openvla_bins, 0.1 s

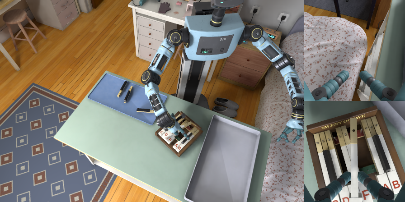R 155 161 1277, 42 30 86, 46 74 -49, 112, tips 19 -88 118, 19 88 118, -19 12 132, -19 -12 132. L 785 229 1202, -8 98 19, -99 -10 6, 112, tips 19 88 119, 19 -88 119, -19 -17 132, -19 17 131. Base. Camera 1254, 0 -55 -83

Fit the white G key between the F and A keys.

132 130 128 126 122 118 255 128 128 128 128 128 128 128 128 128 128 128 128 128 128 128 128 128 128 255 128 128 128 128 128 128 128 128 128 128 128 128 128 128 128
